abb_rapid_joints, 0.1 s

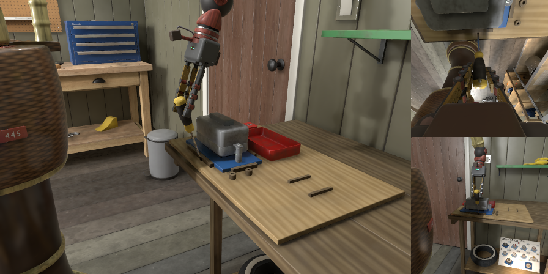R joints -48 36 26 87 -9 49 -14, 401 359 180, -12 -31 -94, 93 -36 0, 32. Torso joints 396. Base. Camera 956 -169 377, -63 69 -34, 74 67 0
MoveAbsJ [-47.7,35.6,26.3,87.3,-9.2,49.2,-14.1], vmax, fine, tool0;
g_MoveTo 31.6;
Set_torso [396.5];
Set_base [0.0,0.0,0.0];

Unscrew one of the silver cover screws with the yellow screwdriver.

MoveAbsJ [-47.1,32.3,27.5,89.7,-7.0,42.2,-16.3], vmax, fine, tool0;
g_MoveTo 27.8;
Set_base [0.2,-0.1,0.0];
